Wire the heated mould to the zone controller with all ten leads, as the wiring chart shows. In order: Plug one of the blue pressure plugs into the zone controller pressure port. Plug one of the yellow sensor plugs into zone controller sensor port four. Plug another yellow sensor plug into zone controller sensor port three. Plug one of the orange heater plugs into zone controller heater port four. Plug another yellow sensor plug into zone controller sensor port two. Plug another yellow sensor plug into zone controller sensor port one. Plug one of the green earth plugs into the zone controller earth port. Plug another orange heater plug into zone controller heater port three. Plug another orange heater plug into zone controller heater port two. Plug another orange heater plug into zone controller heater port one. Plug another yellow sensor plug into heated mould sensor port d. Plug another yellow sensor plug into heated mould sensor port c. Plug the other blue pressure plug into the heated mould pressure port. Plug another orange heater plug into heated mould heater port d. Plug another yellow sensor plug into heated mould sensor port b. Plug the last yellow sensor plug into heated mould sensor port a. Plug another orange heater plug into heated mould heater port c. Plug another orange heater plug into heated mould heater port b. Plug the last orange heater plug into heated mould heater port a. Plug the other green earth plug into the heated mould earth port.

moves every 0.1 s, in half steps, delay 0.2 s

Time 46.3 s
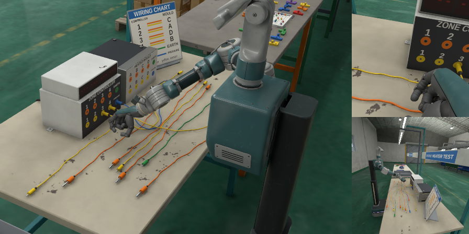C532 R462761620476590463416500554013t517527607i518567608m507544574r490540566l479540559e563679649

R505530461499466501500
R502532470500480500500
R499526480
R501516487
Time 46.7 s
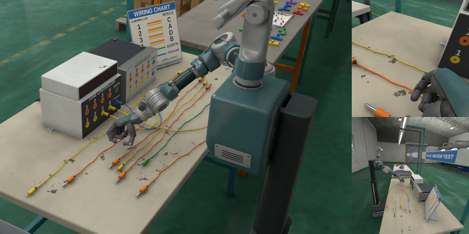C532 R463766612488589456404500527013t517527607i518567608m507544574r490540566l479540559e555676648

hold
hold
hold
R498508487
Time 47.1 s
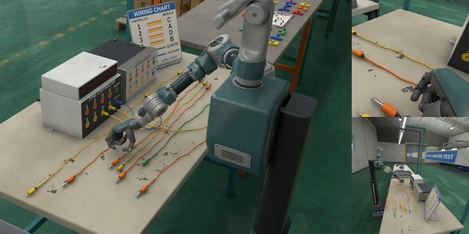C532 R463769610488589456403500526013t517527607i518567608m507544574r490540566l479540559e555678648

R496516478500502500500
R495522472500506500500
R494522471501506501500
R495526472501504501500
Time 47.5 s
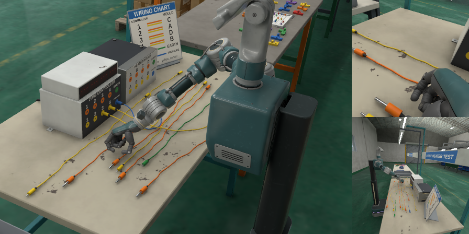C532 R462772606488589456404500528013t517527607i518567608m507544574r490540566l479540559e555684647

R496528478500504500500
R498524485
R498516490
R501508496t500499500
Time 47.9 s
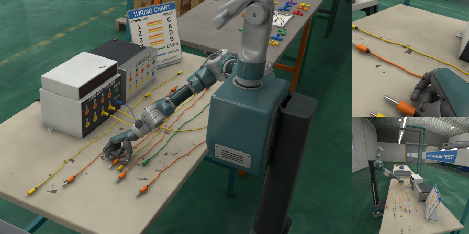C532 R461778602486589456405500530013t517527607i518567608m507544574r490540566l479540559e555692644

hold
hold
Ri499500500
hold
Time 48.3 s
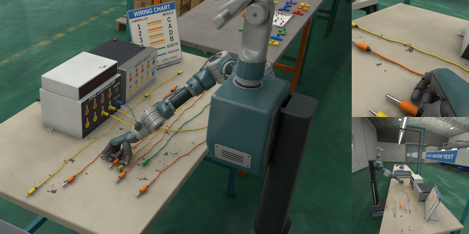C532 R461779602486589456405500530014t517527606i518567608m507544574r490540566l479540559e555693644

Rt501503500i500497500
Rt500505500i500495500
hold
Ri501495500
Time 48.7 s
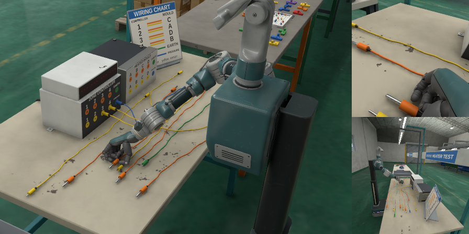C532 R461779602486589456405500530011t518528606i518565608m507544574r490540566l479540559e555693644

Rt500502500i501495500
Rt500502500i501495500
Rt500499500i500499500
Rt500505497i501494497m500500499r500500499l500500499
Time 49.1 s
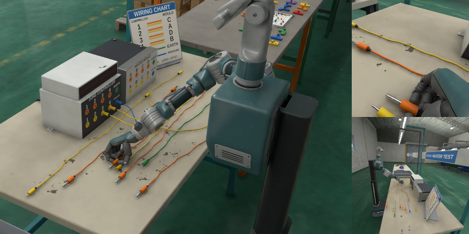C532 R461779602486589456405500530006t518531607i519559608m507544574r490540566l479540559e555693644

Rt501511495i502490494m500500497r500500497l500500497
Rt501515493i502487492
R500498497i502487493m500500497r500500497
R501484499t500509497i501490496m500500497r500500497l501501498
